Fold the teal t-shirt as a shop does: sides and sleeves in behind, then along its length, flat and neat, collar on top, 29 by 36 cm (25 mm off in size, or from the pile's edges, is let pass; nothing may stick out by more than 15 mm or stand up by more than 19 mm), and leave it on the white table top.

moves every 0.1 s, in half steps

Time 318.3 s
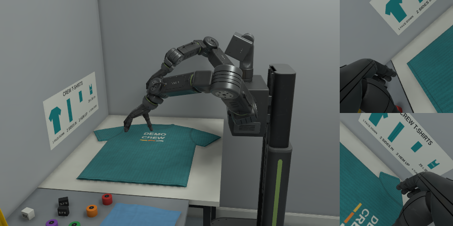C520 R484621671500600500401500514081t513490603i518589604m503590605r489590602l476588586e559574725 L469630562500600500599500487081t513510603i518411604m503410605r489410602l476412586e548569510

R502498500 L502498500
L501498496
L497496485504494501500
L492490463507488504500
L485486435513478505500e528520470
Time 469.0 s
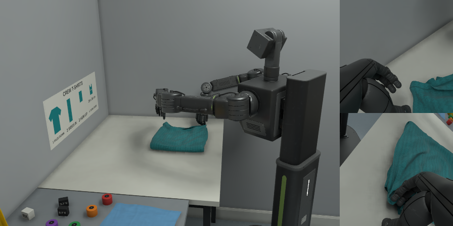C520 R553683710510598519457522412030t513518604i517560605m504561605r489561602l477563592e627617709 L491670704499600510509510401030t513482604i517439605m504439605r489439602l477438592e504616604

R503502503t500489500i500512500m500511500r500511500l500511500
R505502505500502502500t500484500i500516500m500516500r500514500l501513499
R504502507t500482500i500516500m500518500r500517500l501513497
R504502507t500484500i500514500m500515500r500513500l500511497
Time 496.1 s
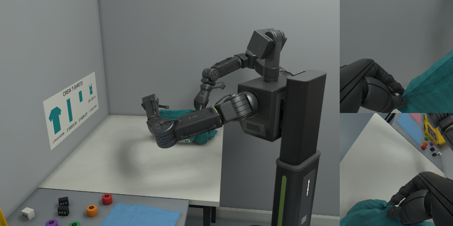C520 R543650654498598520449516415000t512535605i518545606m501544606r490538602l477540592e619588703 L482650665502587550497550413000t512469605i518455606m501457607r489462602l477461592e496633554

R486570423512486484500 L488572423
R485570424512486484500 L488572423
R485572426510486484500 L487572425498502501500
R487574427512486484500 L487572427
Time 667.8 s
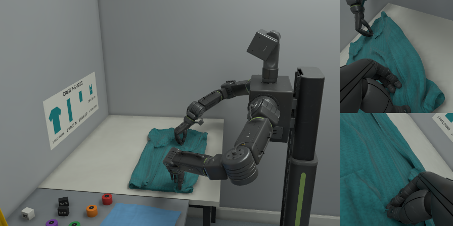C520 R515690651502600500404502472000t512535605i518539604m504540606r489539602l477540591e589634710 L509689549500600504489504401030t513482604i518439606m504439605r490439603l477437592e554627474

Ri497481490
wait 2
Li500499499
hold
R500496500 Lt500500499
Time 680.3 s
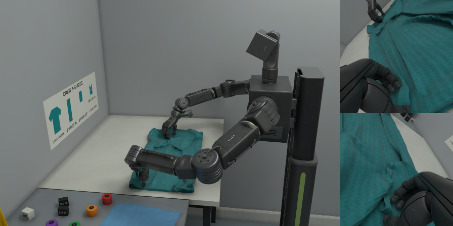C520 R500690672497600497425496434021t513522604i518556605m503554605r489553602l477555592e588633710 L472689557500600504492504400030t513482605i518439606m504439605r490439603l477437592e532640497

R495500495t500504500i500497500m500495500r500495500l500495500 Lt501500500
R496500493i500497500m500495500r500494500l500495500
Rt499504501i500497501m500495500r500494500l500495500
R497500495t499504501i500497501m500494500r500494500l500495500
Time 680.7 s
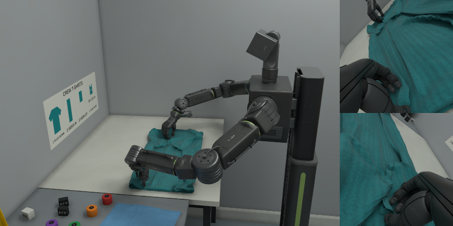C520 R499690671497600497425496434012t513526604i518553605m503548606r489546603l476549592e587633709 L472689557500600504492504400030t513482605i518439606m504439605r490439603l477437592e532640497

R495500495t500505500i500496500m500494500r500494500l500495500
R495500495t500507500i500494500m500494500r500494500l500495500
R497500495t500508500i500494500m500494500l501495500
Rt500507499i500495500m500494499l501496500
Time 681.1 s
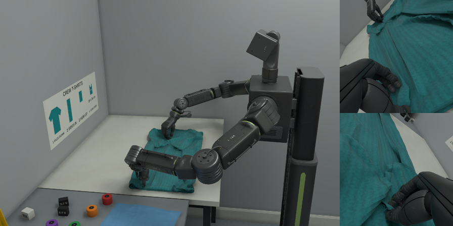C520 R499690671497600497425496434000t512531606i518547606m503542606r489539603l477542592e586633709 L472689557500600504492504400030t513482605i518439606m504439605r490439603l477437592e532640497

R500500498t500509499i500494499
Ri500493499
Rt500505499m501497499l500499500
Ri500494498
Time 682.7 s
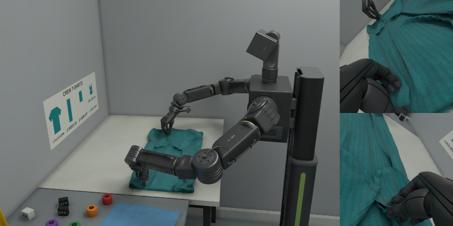C520 R498683671498600498422497438000t512536605i518544606m501541607r489539603l477540592e585629710 L472689557500600504492504400030t513482604i518439606m504439605r490439603l477437592e532640497

R505464497500510500500
R505470495500508500500
R505476497
R505482497500504500500
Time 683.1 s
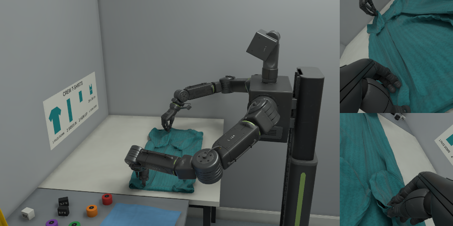C520 R498677670498600498419497442000t512536605i518544606m501541607r489539603l477540592e586627711 L472689557500600504492504400030t512482605i518439606m504439605r490439603l477437592e532640497

hold
hold
Lt501500500
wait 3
R506500499
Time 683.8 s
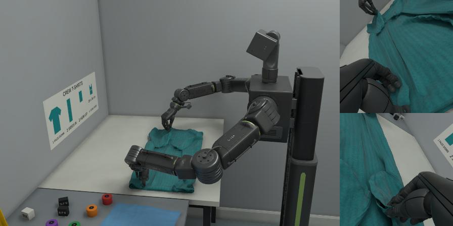C520 R498677670498600498418497442000t512536605i518544606m501541607r489539603l477540592e587627711 L472689557500600504492504400030t513482605i518439606m504439605r490439603l477437592e532640497

R511500498500502500500
R519500498
R525498498500504500500
R533500498500506500500
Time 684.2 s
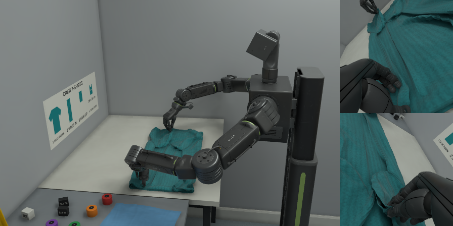C520 R501677670498600499418497443000t512536605i518544606m501541607r489539603l477540592e589626712 L472689557500600504492504400030t513482605i518439606m504439605r490439603l477437592e532640497

R537502499500508500500
R542502498500508500500
R541504500500508500500
R542504498500506498500
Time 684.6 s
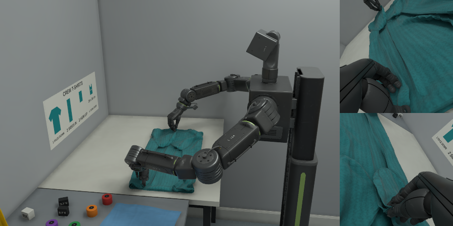C520 R507677670498600499415497447000t512536605i518544606m501541607r489539603l477540592e594626714 L472689557500600504492504400030t513482605i518439606m504439605r490439603l477437592e532640497

R542506498500506498500 Lt501501500
R543508500500508498500
R543512500500508500500
R541514502500508500500
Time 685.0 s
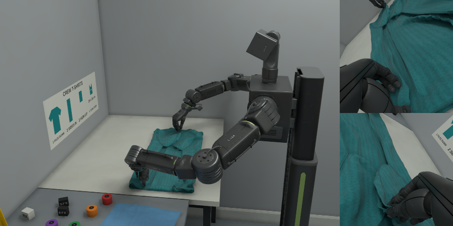C520 R514679670498600499413498451000t512536605i518544606m501541607r489539603l477540592e600625716 L472689557500600504492504400030t513482604i518439606m504439605r490439603l477437592e532640497

R539518499500508500500
R535522500500508500500
R533524500500508500500
R527526498500508500500
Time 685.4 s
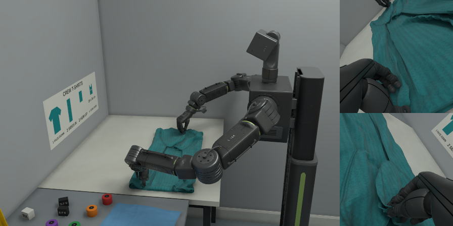C520 R519682670498600499411498454000t512536605i518544606m501541607r489539603l477540592e605625717 L472689557500600504492504400030t513482604i518439606m504439605r490439603l477437592e532640497

R521524497
R517522498500506500500
R511516498
R506510499
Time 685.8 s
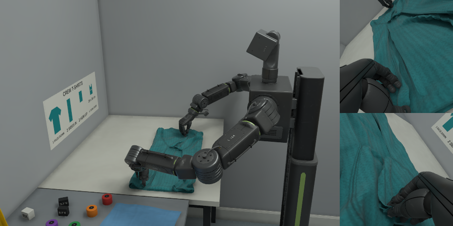C520 R522686670498600499410498457000t512536605i518544606m501541607r489539603l477540592e607626717 L472689557500600504492504400030t513482604i518439606m504439605r490439603l477437592e532640497

hold
Lt501500500
R502500499
hold
Lt500500501
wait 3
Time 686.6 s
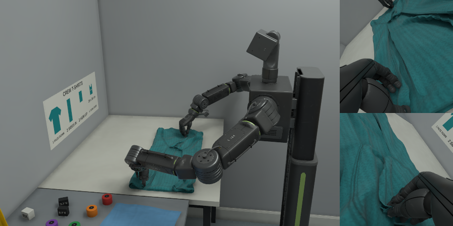C520 R522686670498600499410498457000t512536605i518544606m501541607r489539603l477540592e607626717 L472689557500600504492504400030t512482605i518439606m504439605r490439603l477437592e532640497

Lt501500500
R496500499
R490500498
R486502497
R486502497
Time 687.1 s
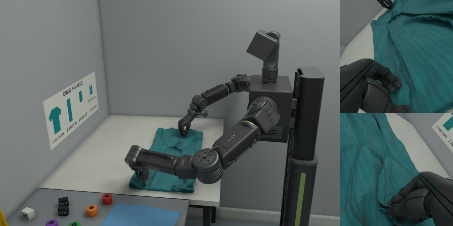C520 R520687670498600499410498457000t512536605i518544606m501541607r489539603l477540592e606627717 L472689557500600504492504400030t512482605i518439606m504439605r490439603l477437592e532640497

hold
Lt501500499
hold
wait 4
Rt505531484i498483492m503492494r500503500l499503500
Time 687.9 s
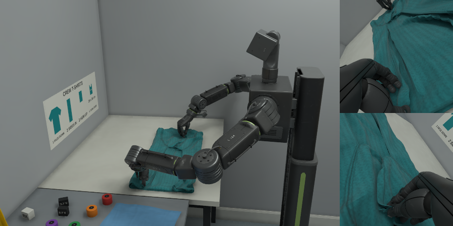C520 R519687670498600499410498457000t512536605i518544606m501541607r489539603l477540592e604627716 L472689557500600504492504400030t513482604i518439606m504439605r490439603l477437592e532640497

Rt502509495i499498498m502504498r499512501l498510501
R502498500t501488500i499512500m500516499r500518500l499519501
Rt500481500i499515499m500516499r500518500l500520500 Lt501500501
Rt500477499i499515498m500515498r501511499l502513499
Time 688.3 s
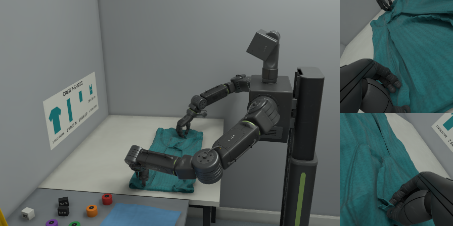C520 R519687670498600499410498457011t513530605i518554606m503554606r489554603l475556593e605627716 L472689557500600504492504400030t513482604i518439606m504439605r490439603l477437592e532640497

Rt500486499i500508499m501507499r501507499l501507499
Rt500495500i500502500
Rm500500501r500502500l500501500
hold
Rt500501500
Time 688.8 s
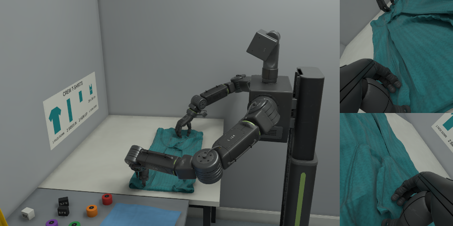C520 R519687670498600499410498457031t513517605i518561605m503561605r490561602l476563592e605627716 L472689557500600504492504400030t513482605i518439606m504439605r490439603l477437592e532640497

R502498500
R504498501
hold
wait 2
R502492500 L502492500
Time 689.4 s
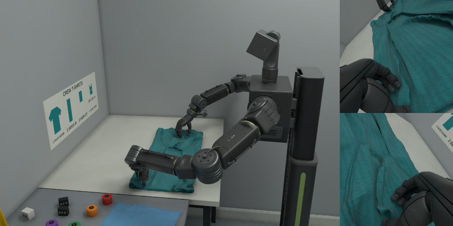C520 R520687670498600499410498457031t513518605i518561605m503561605r490561602l476563592e605627716 L472689557500600504492504400030t513482605i518439606m504439605r490439603l477437592e532640497

R502482500e500490502 L502482500
R504470501e503480505 L502468499
R505462503e507478506 L502458499
R510458509500498500500 L504452499502500499500t499500499
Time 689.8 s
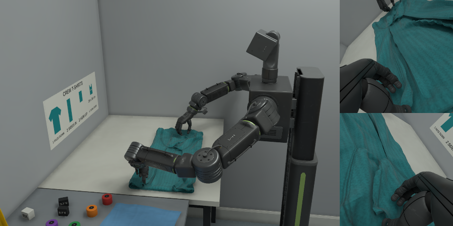C520 R520682671498600499410498457031t513518605i518561605m503561605r490561602l476563592e605624717 L472685557500600504492504400030t513482605i518439606m504439605r490439603l477437592e532638497

R513454515500496498500 L507450498504500499500
R522456528500492498500 L513454497506500499500
R530458538500492498500 L518458494506500499500
R536466546500492498500 L522468495506500499500e511484478
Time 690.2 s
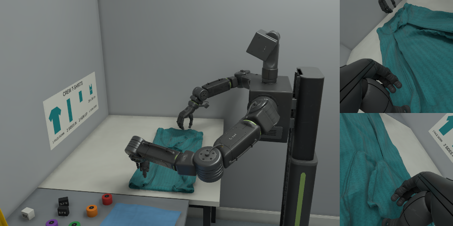C520 R523675675499600500411499454031t513518605i518561605m503561605r490561602l476563592e610621718 L474678556500600507492507401030t513482604i518439606m504439605r490439603l477437592e533636494

R538474548500492498500 L524476493506500499500
R534482545 L522484495506500499500
R528488538500494498500 L517492496
R519492523 L513496497
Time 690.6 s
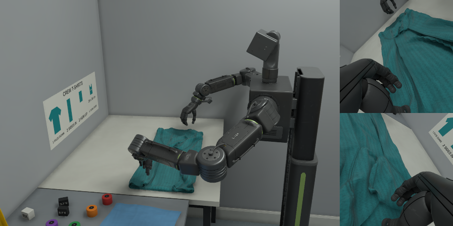C520 R528673682500600500413500451031t513518605i518561605m503561605r490561602l476563592e617618719 L477675556500600510493510401030t513482604i518439606m504439605r490439603l477437592e535634491

hold
hold
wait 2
R507502498 L497498497
R512506493 L489498495
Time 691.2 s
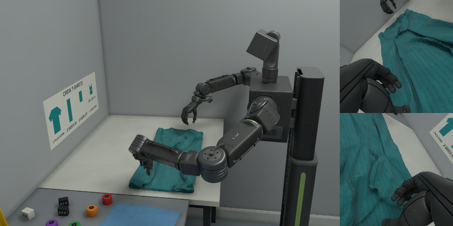C520 R529672683500600500413500450031t513518605i518561605m503561605r490561602l476563592e618617719 L477675556501600510493510401030t513482604i518439606m504439605r490439603l477437592e535634490

R520514486 L481500491502500500500
R525518481 L476502490
R530526478 L468506486e483498519
R530532478 L464508485502500500500e478492522
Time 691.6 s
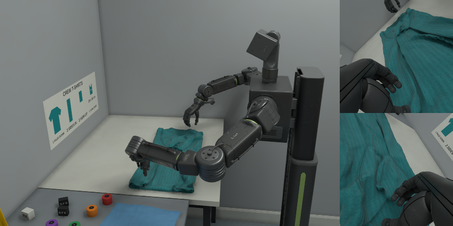C520 R532675681500600500413500451031t513518605i518561605m503561605r490561602l476563592e620617719 L473675554501599511492511401030t513482604i518439606m504439605r490439603l477437592e534634492

R527538480 L461510484e477492525
R523540483 L463510485502500500500e477490525
R517544488 L464512487504500499500e477492527
R512544495 L466516486e479496528
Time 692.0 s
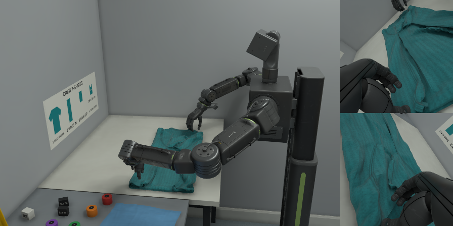C520 R536682678500600500413500451031t513518605i518561605m503561605r490561602l476563592e622618718 L467677552501599512492512401030t513482604i518439606m504439605r490439603l477437592e530633496

R509544496 L470520489504500501500
R507540498 L474520490504500501500
R504534499 L481518493
R504526499 L487514495
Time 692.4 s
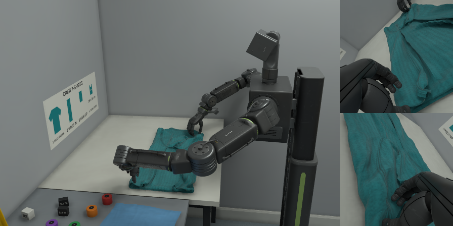C520 R537688678500600500413500451031t513518605i518561605m503561605r490561602l476563592e621620718 L463680550501599514492514401030t513482604i518439606m504439605r490439603l477437592e527633500

R503516503
R504508507
R507502514 L500500498
R508502518
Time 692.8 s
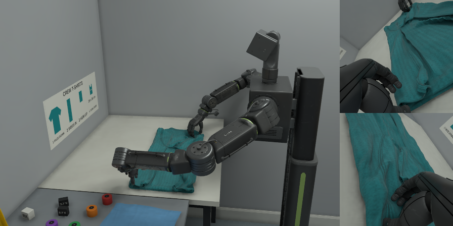C520 R537690678500600500413500450030t513518604i518561605m503561605r490561602l476563592e621620718 L461682550501599515492515401030t513482604i518439606m504439605r490439603l477437592e527634501

R510502525
R512502528t499500500
R512502528
R512502526t499499500
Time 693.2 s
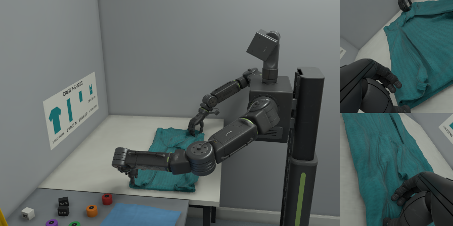C520 R538690682500600500413500450030t513519604i518561606m503561605r490561602l476563592e623619718 L461682550501599515492515401030t513482604i518439606m504439605r490439603l477437592e527634501

R511502523
R508502518
Ri500499499
Rm500499499
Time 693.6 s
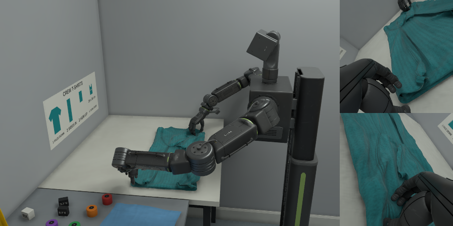C520 R539690685500600500413500450030t513519604i518561605m503561605r490561602l476563592e624618718 L461682550501599514492515401030t513482604i518439606m504439605r490439603l477437592e527634501

R503502503t499498500
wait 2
Rt500500501i500501500m500501500r500498500l500499500
Rt501506499i500498500m500499500r500495500l500496500
Rt501512498i500495500m500498500
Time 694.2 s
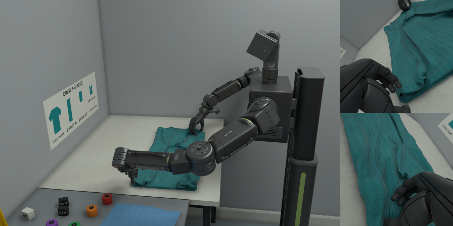C520 R540690686500600500413500450028t513520604i518560605m503561605r490558602l476560592e625618718 L461682550501599514492515401030t513482604i518439606m504439605r490439603l477437592e527634501

Rt501514496i500493499m500496499l500496500
Rt501508499i500496500m500497500r500498500
Rt500501500m500497500r500497500l501497500
Rt500497501
Rr500497500l500497500
Rt500497501
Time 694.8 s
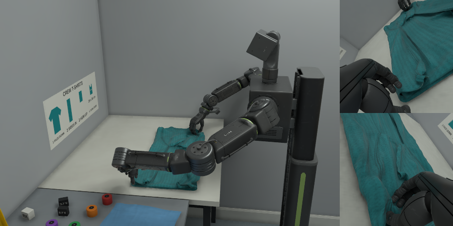C520 R540690686500600500413500450016t513528603i518556605m503557605r490553602l477555592e625618718 L461682550501599514492515401030t513482604i518439606m504439605r490439603l477437592e527634501

Rt500497501i500501500
Rt499496501r500499500
Rl500499500
Rm500500501
hold
R502498500t500498501 Lt500503500i500498499m500498500r500497500l500497500
R500486500t500496501i500503501m500502500r500503500l500503500 Lt500506500i500494499m500494500r500494500l500494500
R498472500500498500500t500491501i500507501m500506500r500509500l500509500
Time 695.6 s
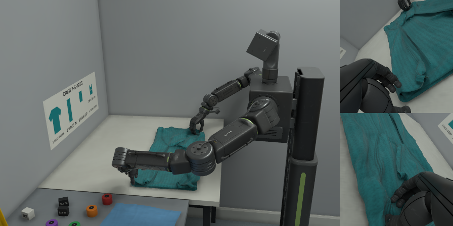C520 R540690686500600500413500450021t513524604i518557605m503558605r490553602l476554592e625618718 L461682550501599514492514401034t512484604i518437605m503437605r490437603l477435592e527634501

R492456498500496500500t500488501i500509501m500509500r500512500l500513500 Li500496500
R489446495500494500500t500490500i500507500l500511500
R481446483500490500500r500507500l501507499 Le498490500
R475452467500486500500r500504500
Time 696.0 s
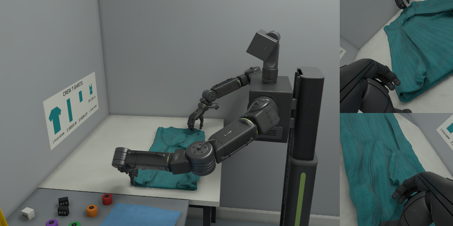C520 R538683685500600500415500448041t513513605i518566606m503566605r490564602l476567592e625617718 L461682550501599514492514401042t512488604i518433605m503433605r490433602l477432592e527634501

R468460445500482500500 L502498500
R461464423500480500500l500501500
R458468401500480500500 L503500503
R456472384500480502500e410520497
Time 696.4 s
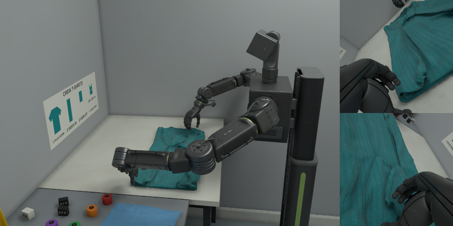C520 R532677674500600500420500439042t513512604i518566605m503566605r490567602l477569591e616619719 L461682550501599514492514401042t512488604i518433605m503433605r490433602l477432592e526633501

R455476372500480502500 L503498503498500500500
R455480364500480502500 L501498502
R458482360500480500500 L501498502
R464486360500480500500 L503498503
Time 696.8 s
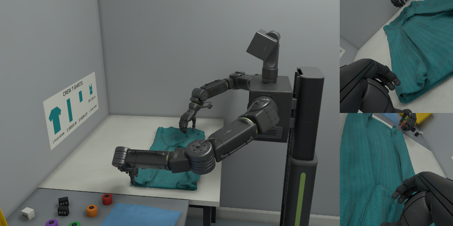C520 R526674656500600500427500432042t513512604i518566605m503566605r490567602l477569592e599623716 L461682550501599514492514401042t512488604i518433605m503433605r490433602l477432592e526632501

R469490365500480500500 L503498503
R476494369500480502500 L503498503498500501500
R483496375500480500500 L503498503
R488498380500482500500e402514444 L503498503
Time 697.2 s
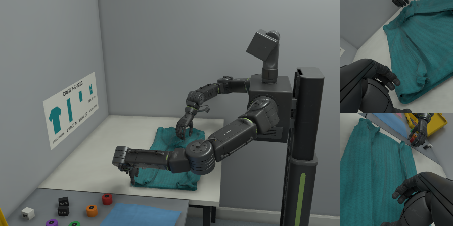C520 R521672635501600501435501424042t513512604i518566605m503566605r490567602l477569592e581628708 L461682551501599513492513401042t512488604i518433605m503433605r490433602l477432592e526632501

R490498380500482500500 L503498505
R494500381502482500500
R496500380502482500500 L503498505
R498500378502482500500
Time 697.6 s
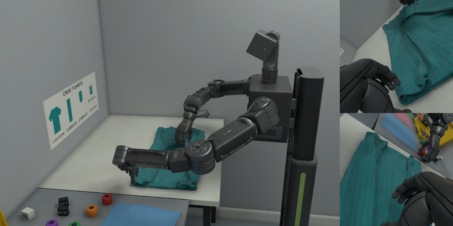C520 R519673613501600502444502417042t513512604i518566605m503566605r490567602l477569592e567630698 L461682551501599512492512401042t512488604i518433605m503433605r490433602l477432592e526632501

R500500379500484500500 L505498503
R502502379500484500500 L505498503498502500500
R504502380500484500500 L505498505
R504504380500482500500
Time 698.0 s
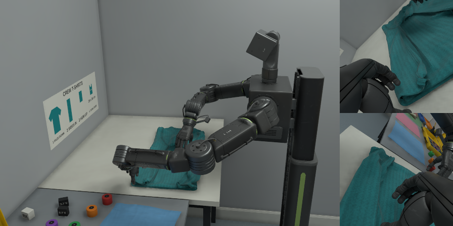C520 R520673593501600503452503413042t513512604i518566605m503566605r490567602l477569592e555632683 L462682552501599512492512401042t512488604i518433605m503433605r490433602l477432592e526632501

R504504382502482500500 L503498505
R504504382502482500500e449500395 L503498505
R504504382502484500500e455496395 L504498507
R503504384500484500500 L504498507500502502500
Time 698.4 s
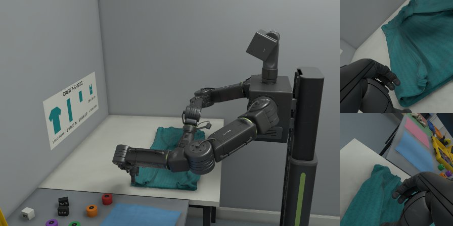C520 R520674574502600504460505408042t513512604i518566605m503566605r490567602l477569592e547632666 L462682552501599512491512401042t512488604i518433605m503433605r490433602l477432592e526632501

R502510387500486500500 L504498507498502501500
R502514389502486499500 L504498507
R502524400502490499500 L504498509498502500500
R501530412504492499500 L504498509498504500500
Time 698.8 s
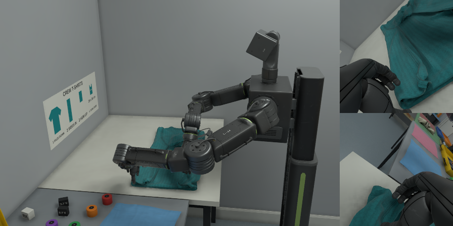C520 R520676556502600506468507406042t513512604i518566605m503566605r490567602l477569592e543633649 L462682553501599511490511401042t512488604i518433605m503433605r490433602l477432592e526632502

R500532432 L504498507
R502528451502496500500 L504496507
R501518469
hold
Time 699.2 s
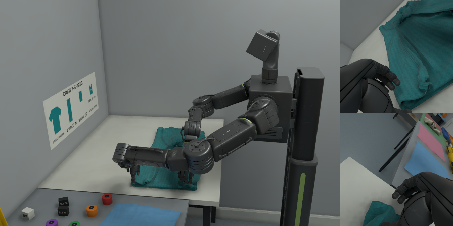C520 R521681547503600508470508405042t513512604i518566605m503566605r490567602l477569592e543635638 L462682554501599510489510401042t512488604i518433605m503433605r490433602l477432592e525632503

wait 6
R503500503
hold
hold
hold
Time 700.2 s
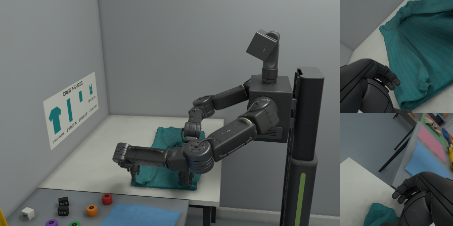C520 R521682546502600508470508405042t513512604i518566605m503566605r490567602l477569592e544635638 L462682554501599510489510401042t512488604i518433605m503433605r490433602l477432592e525632503

R504502501 L504500501
R502506500 L504506501
R502514500 L503512503
R502520500498500501500 L503518503
